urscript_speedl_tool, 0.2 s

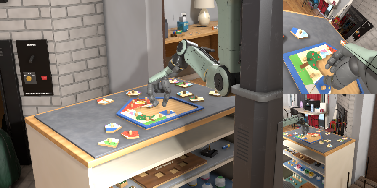R 53 542 1530, 1 100 0, -88 1 47, 19, tips 19 37 149, 31 75 150, 8 75 150, -13 48 79. Base. Camera 615, -1 31 95, 100 5 0

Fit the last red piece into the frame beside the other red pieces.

speedl(in_tool([0.099, 0.190, -0.013, -0.02, 0.00, 0.31]), a=5)
rq_move(213)
set_thumb([0.000, 0.000, 0.000])
set_index([0.000, 0.000, 0.000])
set_middle([0.000, 0.000, 0.000])
set_ring([0.000, 0.000, 0.000])
set_base([0.000, 0.000, 0.00])
